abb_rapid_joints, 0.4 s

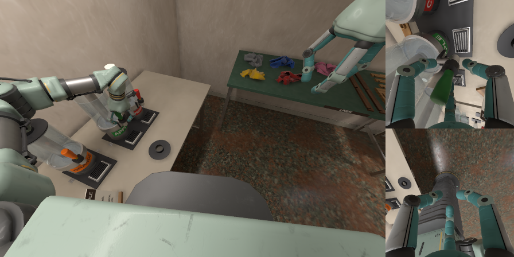R joints 126 50 -87 109 -112 142 -25, 383 -251 1352, 0 0 -100, -81 -58 0, 32, tips 0 -24 147, 21 12 146, -21 12 146. L joints 88 55 -102 95 -141 110 -78, 497 421 1018, -3 32 -95, 9 -94 -32, 58, tips 0 37 147, 32 -18 146, -32 -18 147. Torso joints 501. Base. Camera 99 8 1527, 58 6 -81, 10 -100 0
T_ROB_R: MoveAbsJ [125.7,49.6,-86.6,108.7,-112.4,142.0,-25.0], vmax, fine, tool0;
T_ROB_R: g_MoveTo 32.0;
T_ROB_R: Set_thumb [0.0,-24.5,146.7];
T_ROB_R: Set_index [20.5,11.9,146.4];
T_ROB_R: Set_middle [-20.6,11.9,146.3];
T_ROB_L: MoveAbsJ [87.6,54.6,-101.7,94.8,-141.2,110.0,-77.9], vmax, fine, tool0;
T_ROB_L: g_MoveTo 57.8;
T_ROB_L: Set_thumb [0.0,36.6,146.7];
T_ROB_L: Set_index [32.2,-18.4,146.3];
T_ROB_L: Set_middle [-32.2,-18.1,146.9];
Set_torso [501.4];
Set_base [0.0,0.0,0.0];

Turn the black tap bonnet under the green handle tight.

T_ROB_R: MoveAbsJ [125.7,49.6,-86.5,108.8,-112.3,142.1,-24.9], vmax, fine, tool0;
T_ROB_R: g_MoveTo 31.9;
T_ROB_R: Set_index [20.8,12.0,146.5];
T_ROB_R: Set_middle [-20.0,12.8,145.8];
T_ROB_L: MoveAbsJ [85.3,52.1,-99.7,88.1,-139.5,113.3,-67.7], vmax, fine, tool0;
T_ROB_L: g_MoveTo 57.5;
T_ROB_L: Set_thumb [0.0,36.1,146.6];
T_ROB_L: Set_index [32.5,-18.5,146.2];
T_ROB_L: Set_middle [-32.3,-18.3,146.9];
Set_base [0.1,0.0,0.0];
